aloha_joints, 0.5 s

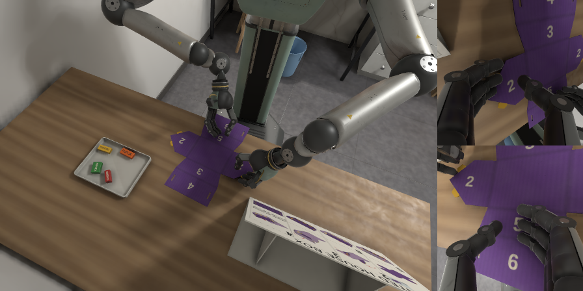R joints 59 47 -104 129 -10 -65 -150, 453 -66 836, 63 26 -73, 4 -95 -31, 20, tips 0 -20 145, 23 18 147, 0 18 147, -23 17 146. L joints 77 28 -91 76 -60 11 -156, 593 43 853, -3 -48 -87, -40 -80 45, 20, tips 0 20 145, 23 -18 147, 0 -18 147, -23 -26 149. Torso joints 742. Camera 942 29 1577, -50 -10 -86, -28 96 5
[1.338, 0.486, -1.583, 1.324, -1.051, 0.195, -2.731, 0.16, 0.000, 0.020, 0.145, 0.023, -0.018, 0.147, 0.000, -0.018, 0.147, -0.023, -0.026, 0.149, 1.025, 0.820, -1.819, 2.256, -0.175, -1.133, -2.617, 0.16, 0.000, -0.020, 0.145, 0.023, 0.018, 0.147, 0.000, 0.018, 0.147, -0.023, 0.017, 0.146, 0.742]

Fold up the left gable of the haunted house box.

[1.378, 0.466, -1.551, 1.373, -1.089, 0.188, -2.656, 0.17, 0.000, 0.020, 0.145, 0.023, -0.019, 0.147, 0.000, -0.019, 0.147, -0.023, -0.009, 0.144, 1.027, 0.815, -1.841, 2.240, -0.140, -1.124, -2.640, 0.16, 0.000, -0.020, 0.145, 0.023, 0.019, 0.147, 0.000, 0.019, 0.147, -0.023, 0.043, 0.151, 0.741]
